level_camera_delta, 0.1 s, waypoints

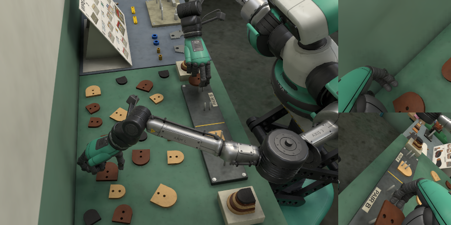R 96 679 838, 0 100 -1, 23 -1 -97, 55, tips 15 8 125, 23 79 126, 6 79 125, -9 41 60, -21 40 54. L -188 723 511, -1 100 0, 100 1 1, 71, tips 15 -4 124, 24 -90 125, 7 -90 126, -10 -40 66, -21 -39 59. Camera 1624, -1 71 70, 100 1 0

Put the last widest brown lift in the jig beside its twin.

R500512500499509500485t500506500i500498500m500497500r500499501l500500500 L500511500500500500501t500500500i500500500m500500500r500499499l500500500
